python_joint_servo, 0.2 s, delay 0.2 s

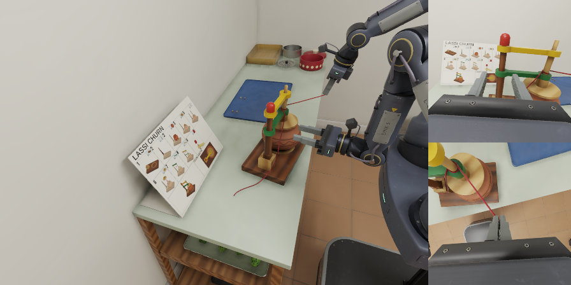R joints -13 3 -25 121 -27 39 12, 390 -320 279, 26 -4 -96, -14 -99 0, 2. L joints -59 71 -11 124 45 -90 -2, 448 -60 245, 99 -14 0, -14 -99 0, 50. Torso joints 567. Base. Camera 397 665 781, 36 -69 -63, -91 -40 -9
right.servo_j([-0.222, 0.052, -0.433, 2.107, -0.468, 0.687, 0.209])
right.gripper.move(0.002)
left.servo_j([-1.028, 1.232, -0.199, 2.171, 0.793, -1.563, -0.032])
left.gripper.move(0.050)
torso.move(0.567)
base.move(0.000, 0.000, 0.000)

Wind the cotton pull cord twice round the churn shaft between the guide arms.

right.servo_j([-0.412, 0.075, -0.270, 2.218, -0.611, 0.727, 0.679])
right.gripper.move(0.000)
left.servo_j([-1.028, 1.232, -0.199, 2.170, 0.793, -1.562, -0.033])
